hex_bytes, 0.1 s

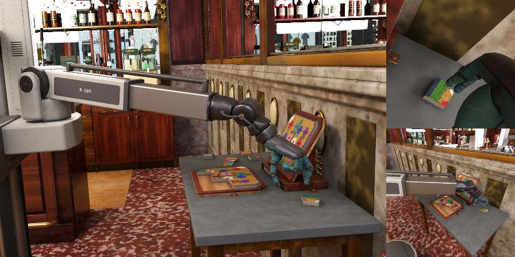R 263 341 1118, 4 100 1, 97 -4 -25, 68, tips 15 6 122, 24 89 123, 7 89 123, -9 31 78, -18 33 69. Base. Camera 410, -1 16 99, 100 4 0

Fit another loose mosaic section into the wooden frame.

7C787180581E80083D468800800800800800800800800800800800800800800800800800800
